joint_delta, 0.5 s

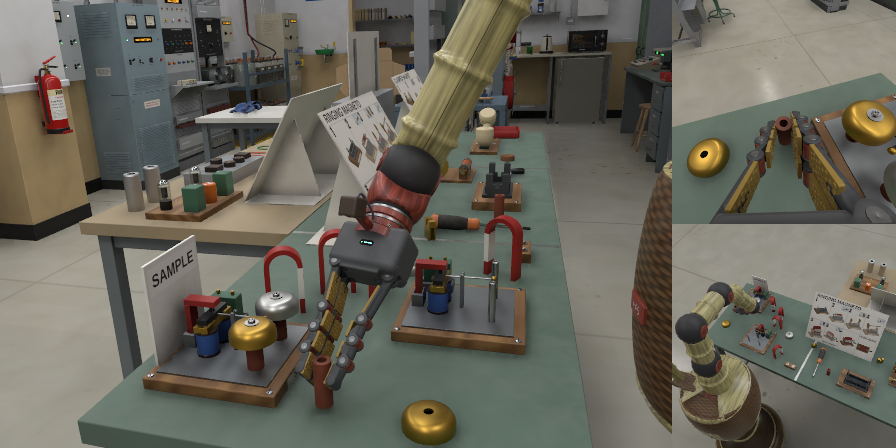R joints -5 7 85 60 90 44 37, 589 240 48, 28 71 -64, 93 -36 0, 19. Torso joints 322. Base. Camera 444 798 400, 21 -93 -31, -98 -20 -5

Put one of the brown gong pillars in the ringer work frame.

R539373497619474506520481 B500500500
